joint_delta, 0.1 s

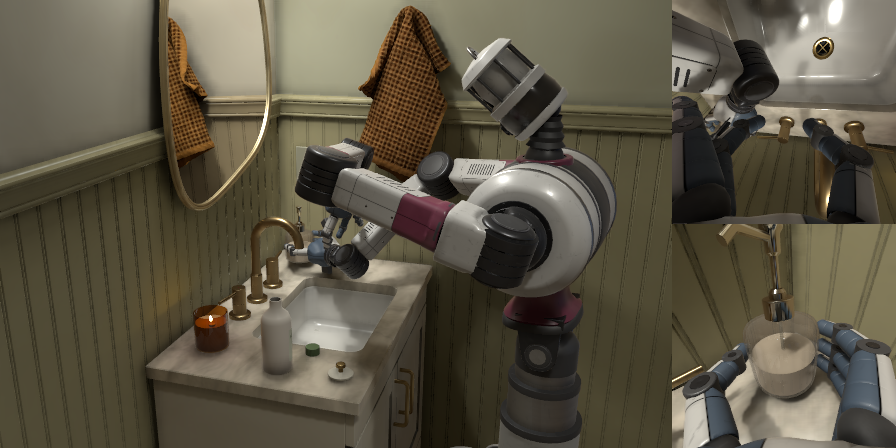R joints 93 19 45 74 7 76 44, 786 -268 211, 90 -42 -8, -42 -91 0, 74, tips 0 -48 145, 23 43 146, 0 44 146, -23 44 146. L joints 110 4 80 82 -91 -71 -7, 585 -100 312, 32 -15 -93, -2 99 -17, 43, tips 0 32 145, 23 -98 133, 0 -30 147, -23 -98 133. Torso joints 217. Camera -231 1289 851, 48 -82 -30, -86 -50 0

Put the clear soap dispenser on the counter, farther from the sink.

R500500500501499501500485t500536493i500478497m500478497r500479497 L509537495556506501543499t500500500i500495495m500501500r500495495
